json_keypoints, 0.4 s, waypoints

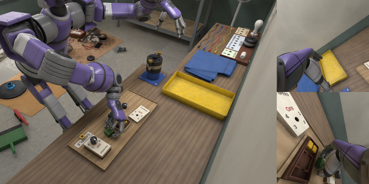R 492 -169 29, -14 -55 -82, 97 -26 1, 44, tips 15 16 125, 24 75 126, 7 75 125, -10 41 60. L 525 251 341, 0 0 -100, -100 0 0, 96, tips 15 12 123, 21 -106 124, 4 -106 125, -13 -107 122. Base. Camera 840 -590 761, -35 65 -67, 86 51 5
{"right": {"points": [508.5, -102.9, 128.4, 460.8, -160.5, 29.3, 522.9, -176.8, 29.7], "thumb": [14.9, 16.0, 124.9], "index": [23.9, 75.2, 125.6], "middle": [6.7, 75.2, 125.5], "ring": [-9.9, 41.3, 60.1]}, "left": {"points": [524.2, 251.7, 460.7, 466.6, 251.4, 340.5, 582.6, 251.4, 340.9], "thumb": [15.1, 12.0, 123.1], "index": [21.1, -105.7, 124.2], "middle": [4.0, -106.2, 125.3], "ring": [-12.5, -106.9, 121.5]}, "base": [0.0, 0.0, 0.000]}

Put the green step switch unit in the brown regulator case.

{"right": {"points": [492.7, -160.4, 151.4, 457.3, -166.7, 32.4, 520.1, -184.4, 32.5], "thumb": [14.9, 15.9, 124.9], "index": [23.9, 76.2, 125.5], "middle": [6.7, 76.0, 125.4], "ring": [-9.9, 40.3, 65.1]}, "left": {"points": [524.3, 251.3, 459.7, 466.6, 251.1, 339.6, 582.6, 251.1, 339.8]}, "base": [-0.2, -0.2, 0.000]}
